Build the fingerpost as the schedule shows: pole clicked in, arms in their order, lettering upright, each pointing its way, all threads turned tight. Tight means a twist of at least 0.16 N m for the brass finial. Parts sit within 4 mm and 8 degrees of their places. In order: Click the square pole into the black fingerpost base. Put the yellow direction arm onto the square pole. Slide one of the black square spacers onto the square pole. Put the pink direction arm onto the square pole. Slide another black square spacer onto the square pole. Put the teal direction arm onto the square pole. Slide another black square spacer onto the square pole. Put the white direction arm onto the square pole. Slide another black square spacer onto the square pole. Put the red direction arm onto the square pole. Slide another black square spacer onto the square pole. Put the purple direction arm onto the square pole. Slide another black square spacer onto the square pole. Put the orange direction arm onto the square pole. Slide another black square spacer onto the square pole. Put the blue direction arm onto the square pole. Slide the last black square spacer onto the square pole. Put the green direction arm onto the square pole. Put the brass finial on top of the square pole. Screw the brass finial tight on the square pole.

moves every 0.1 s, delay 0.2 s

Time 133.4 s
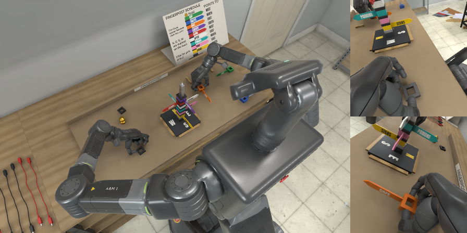C558 R536739444510598482413500450016t517525607i517567608m506545563r490543556l478541551e608679420 L460740358529590467425500434026t516482607i516425608m506456574r490460566l479461560e428670289

R501510499
R501505500
R500502500
hold
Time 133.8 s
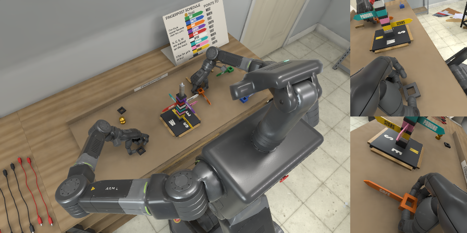C558 R536745444511598481414500449016t517525607i517567608m506545563r490543556l478541551e606681419 L460740358529590467425500434026t516482607i516425608m506456574r490460566l479461560e428670289

hold
R501499499t500509497i502490496
R501498499t500503499i501496499
Rt500499500i500501500
R501496499t500498500
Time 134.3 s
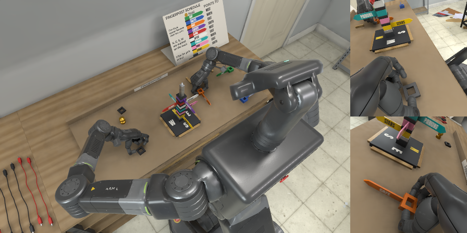C558 R536746445511598482414500449017t517525607i517567608m506545563r490543556l478541551e605681419 L460740358529590467425500434026t516482607i516425608m506456574r490460566l479461560e428670289

R501487499500501500500t500497500i500502500
R501479500500505500500t500497500i500502500
R501481501499514500500t499495499i499507499m500500502r500499501l500499501
R502491501497524499500t499497499i499506499m500499506r500499502l501498503
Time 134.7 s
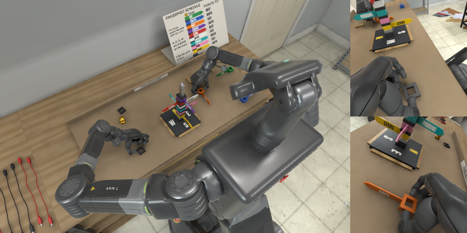C558 R536743444511598481413500450020t517522607i517569609m506545563r490543556l478541551e606681420 L460740358529590467425500434026t516482607i516425608m506456574r490460566l479461560e428670289

R502498501495531499500i499504499m500498507r500498506l500498505
R502499501495534499500m500499507r500499504
R503500501495535500500t500501500m500500506r500499507l500500502e532496492
R503499501495535501500r500499505l501500502
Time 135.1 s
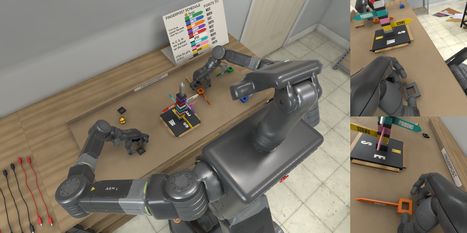C558 R536739445505597474401500483026t516519606i516575608m506543569r490541560l478539555e616680418 L460740358529590467425500434026t516482607i516425608m506456574r490460566l479461560e428670289

R504500500495535501500r500498503
R503500500495535502500r500500502
R504500500495536502500l500500502
R503500499496535503500
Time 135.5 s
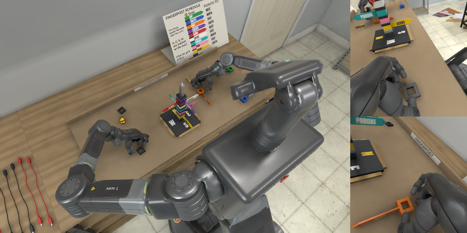C558 R537740445490595469405500532025t516519606i516575608m506544574r491540565l479539557e628678415 L460740358529590467425500434026t516482607i516425608m506456574r490460566l479461560e428670289

R503500498496534503500
R502500498496531503500l500500501
R502499499497525503500
R501499500499519503500
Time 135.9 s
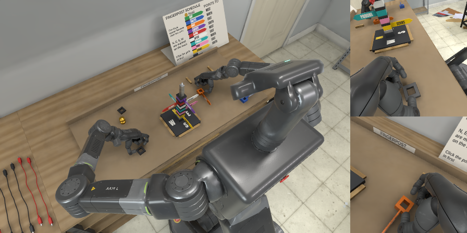C558 R537740445472592473431500573025t516520606i516575608m506544574r491541566l479539559e637676411 L460740358529590467425500434026t516482607i516425608m506456574r490460566l479461560e428670289

R501499500500511501500
hold
R500499500500501500500
hold
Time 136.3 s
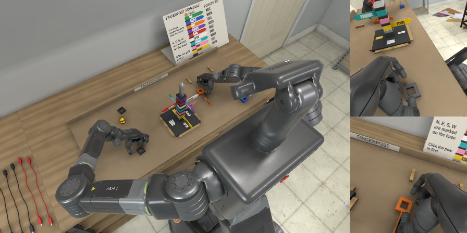C558 R537740446464591479449500586025t516520606i516575608m506544574r491541566l479539560e640678408 L460740358529590467425500434026t516482607i516425608m506456574r490460566l479461560e428670289

hold
R501505499500501500500
R502510499500502500500
R502513499500502500500
R501512500
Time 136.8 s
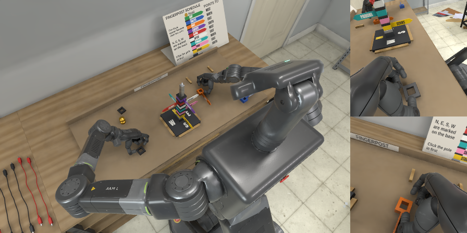C558 R537741446463591479450500587025t516520606i516575608m506544574r491541566l479539560e640679408 L460740358529590467425500434026t516482607i516425608m506456574r490460566l479461560e428670289

R500508499
R500504499
hold
hold
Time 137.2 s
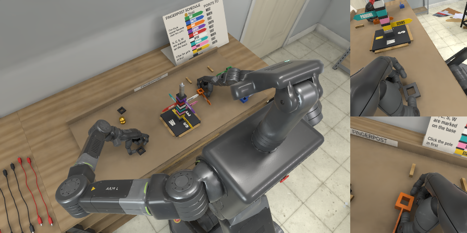C558 R538746446463591479451500587025t516520606i516575608m506544574r491541566l479539560e639681407 L460740358529590467425500434026t516482607i516425608m506456574r490460566l479461560e428670289

hold
R500500499t501504500i501495500
R500501499
Ri500495500
Ri500495500
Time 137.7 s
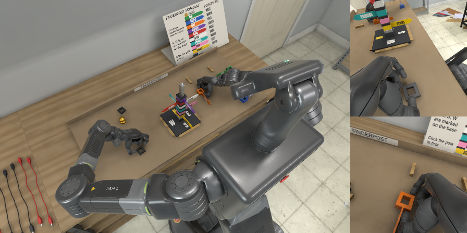C558 R538746446463591480451500587022t517521606i517573608m506544574r491541566l479539560e639682407 L460740358529590467425500434026t516482607i516425608m506456574r490460566l479461560e428670289

Rt500501500i501495500
Rt500503500i500499500
Rt499501499i500498499
Rt500506498i501494497m500500498r500500497l500501498
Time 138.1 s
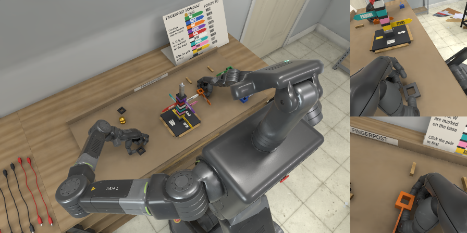C558 R538747446463591480452500587018t517523606i517567608m506544574r491541566l479539560e639682407 L460740358529590467425500434026t516482607i516425608m506456574r490460566l479461560e428670289

Rt501510497i502489495m500500497l501500497
R501497500t501510497m500500497l501500497
R500486499t501512496i502488495m500500497r499500497l501501498
R498471498500497500500m500500497l501500498
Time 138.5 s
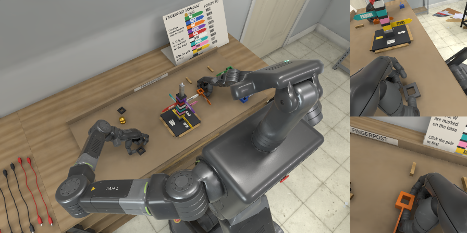C558 R538747446463591479452500587016t517525606i517567607m506544572r491541564l479539557e639682407 L460740358529590467425500434026t516482607i516425608m506456574r490460566l479461560e428670289

R491456492500486500500m500500497r500500497l500500498
R484446485500475500500i502487495m500500497r500500497l500500498
R477441480500468500500
R475439478500464500500m500500497r500501497l500501498
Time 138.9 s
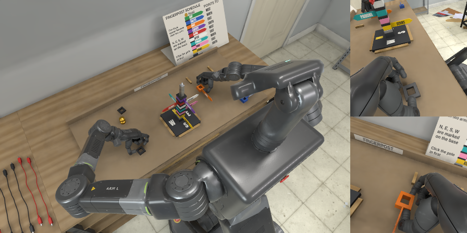C558 R535734444466591475441500581016t517525606i517568608m506544568r490540561l479540555e640677409 L460740358529590467425500434026t516482607i516425608m506456574r490460566l479461560e428670289

R473437477499462501500
R473435476499461501500
R473436475499461500500m500501498r500501498l500501498e453488522
R473436475500461500500e445484522
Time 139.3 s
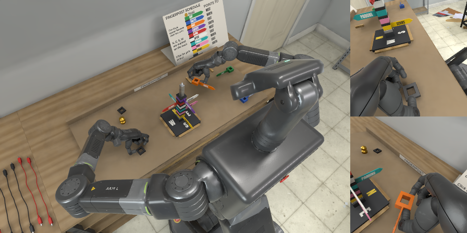C558 R526710435482591462410500543016t517525607i517567608m506544565r490541558l479541553e632670416 L460740358529590467425500434026t516482607i516425608m506456574r490460566l479461560e428670289

R473437474500461500500e438481519
R472439473500461500500r499501499e432478515
R469448469500462500500e428475509
R467460467500465500500
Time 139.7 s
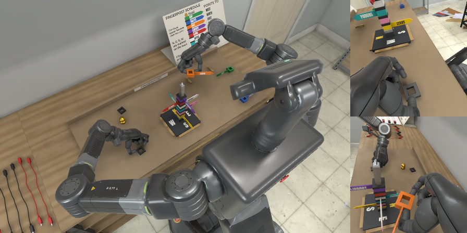C558 R516685425504591458401500490016t517525607i517567608m506545563r490542556l478542551e611664425 L460740358529590467425500434026t516482607i516425608m506456574r490460566l479461560e428670289

R470479468500473500500
R476495474500482500500
R487502485499491500500
hold
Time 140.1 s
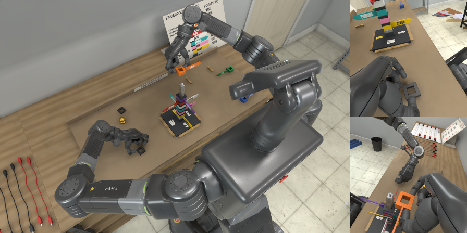C558 R503672412522591464415500448016t517525607i517567608m506545563r490543556l478542551e584655427 L459741358529590467425500434026t516482607i516425608m506456574r490460566l479461560e428670289

hold
R502499500
hold
R503499495 L501502500
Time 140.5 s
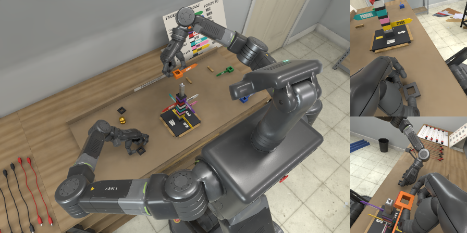C558 R501672410524590465417500444016t517525607i517567608m506545563r490543556l478542551e578655425 L460740358529590467425500434026t516482607i516425608m506456574r490460566l479461560e428670289

R509500488 L501508500
R513500483499500500500 L501512500500499500500
R513500483 L501513499
R510502487 L502510499
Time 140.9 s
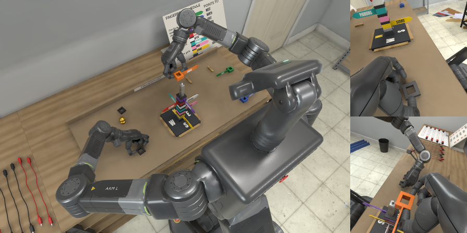C558 R503672407524590465417500444016t517525607i517567608m506545563r490543556l478542551e580656426 L459743358529590467425500434026t516482607i516425608m506456574r490460566l479461560e428670289

R506507494499500500500 L501506500
R503510498 L501502500
R501512499 L501500500
R501512499
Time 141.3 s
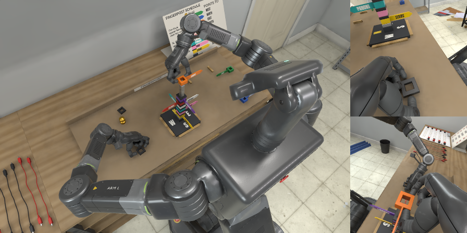C558 R506674403524590463417499444016t517525607i517567608m506545563r490543556l478542551e584659426 L460747358529590467425500434026t516482607i516425608m506456574r490460566l479461560e429673290

R501512499
R502514500
R501519500 Lt500500499
R501524500e504508499
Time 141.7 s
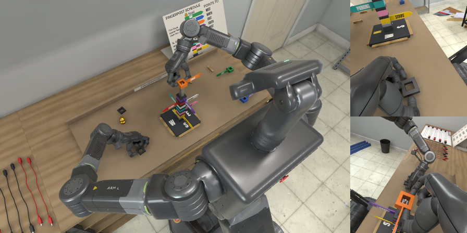C558 R506680403524590463417499444016t518525607i517567608m506545563r490543556l478542551e585662425 L460747358529590467425500434026t516482607i516425608m506456574r490460566l479461560e429673290

R501529499
R501527499
R501520499
R501512500
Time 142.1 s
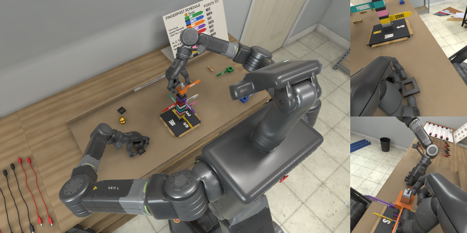C558 R506691403524590463417499444016t518525607i517567608m506545563r490543556l478542551e587666425 L460747358529590467425500434026t517481606i516425608m506456574r490460566l479461560e429673290

hold
hold
hold
Rt500506498i501493498 L501500500t500496500i500505500
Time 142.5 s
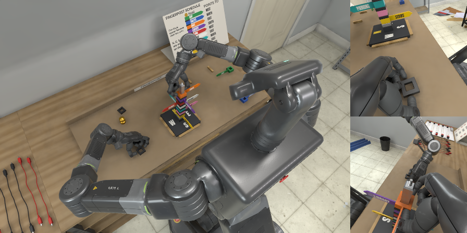C558 R506695403524590463417499444016t518525607i517567608m506545563r490543556l478542551e587669424 L460747358529590467425500434026t517481606i516425608m506456574r490460566l479461560e429673290

R501498499t501500500i500499500
Rt500499500i500501500
R500496501t500498500i500502500 Lt500498500i500505500
R496490507t500497500i500502500 L501500499i500505500
R493483515501502499500t500497500i500503499
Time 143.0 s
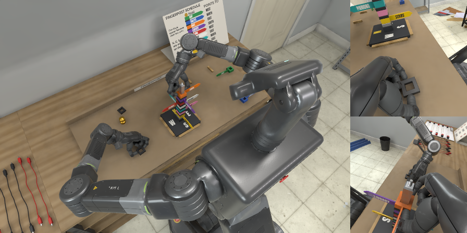C558 R506695403524590463417499444017t518524607i517568609m506545563r490543556l478542551e587669424 L460747358529590467425500434021t517478606i517429608m506456574r490460566l479461560e429673290

R496480526502508497500t499495499i499506499m500499504r500500503l500499503 Li500502499
R503480535504517493500t499497499m500499507r500499503 Lt500494499i501505498m500500497r500499498l500500498
R519485536507526483500i500503500m500498507r500498507l501498506 Lt501490497i502509495r500500497l501500497
R532489531509533475500t499500500m500500506r500499504 L501497500t501489497i502510495m500500497
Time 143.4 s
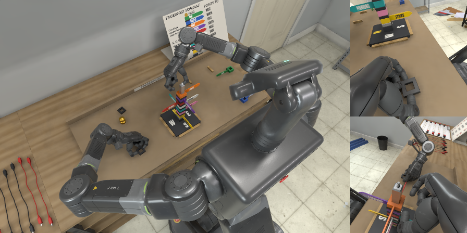C558 R504690409524590463415501448023t518520607i517572608m506544564r490542556l478541551e584665425 L460747358529590467425500434019t517478606i517432608m506456574r490460566l479461560e429673290

R540494526507535475500m500500504r500500504l500500503e534477506 L502486500t501488497i502512496m500500497r500500497l501499497
R541498523503536481500m500501503r500500502l500500502e541485503 L504472502498498501500t500490497i501510497m500500497r500500497
R540504518501534489500r500500502e547493500 L510460509490490509500t500494498i501507498m500500497l501500498
R537508512500531496500m500500501r500500502l501499502 L517456516480483518500t500495498i501506498m500500497r499500497l500500498
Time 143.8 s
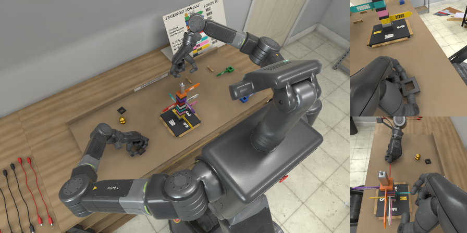C558 R514685422533585460406531488025t516519606i517575608m506543572r490541562l478539557e594656427 L460746358529590467425500434017t517476606i517432607m506456571r491460562l479461557e429672290

R539513509500531499500r500500502l501500501 L522450522477477519500t500494498i501508497m500500497l500500498e494461527
R542519506500533500500l501500501 L525445525481472514500t500492497i501509496m500500497r500499497l500500498
R544524504500536500500r500499501 L525441526487468508500t501491497i502510496m500500497r500499498l500499498
R544526501500537500500 L525439525494467503500t501490496i502511495
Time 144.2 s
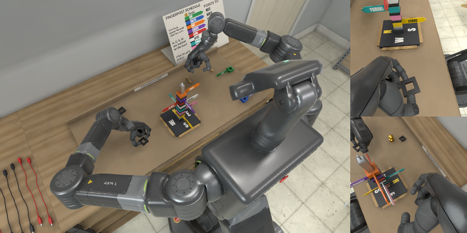C558 R530688427519583447414540531026t516519606i517575608m506544574r490541565l479539559e616655426 L465728363521586453443472423017t517476607i517432608m506456567r490460559l479460554e426660295

R544526500500537500500 L525438524498467500500t501489496i502512495m500499498r500499499
R543526499500536500500 L525439523500468499500r500499499l500499499e501467507
R544527499499537500500 L525439524500467499500e503464510
R544527499499537500500 L525439524500467500500r499499499l500499499
